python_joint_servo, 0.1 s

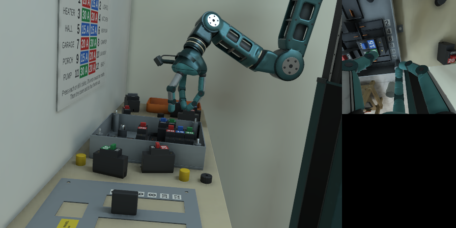R joints 4 0 118 28 -88 142, 415 31 104, -1 1 -100, -75 -66 0, 36, tips 0 -62 152, 8 4 152, -8 4 153. Torso joints 800. Base. Camera 605 980 300, -15 -96 -23, -99 13 10
arm.servo_j([0.063, 0.006, 2.052, 0.482, -1.533, 2.470])
arm.gripper.move(0.036)
arm.move_thumb(0.000, -0.062, 0.152)
arm.move_index(0.008, 0.004, 0.152)
arm.move_middle(-0.008, 0.004, 0.153)
torso.move(0.800)
base.move(0.000, 0.000, 0.000)

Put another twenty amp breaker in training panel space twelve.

arm.servo_j([0.135, -0.053, 2.115, 0.426, -1.496, 2.540])
arm.gripper.move(0.035)
arm.move_index(0.007, 0.004, 0.152)
arm.move_middle(-0.007, 0.004, 0.152)
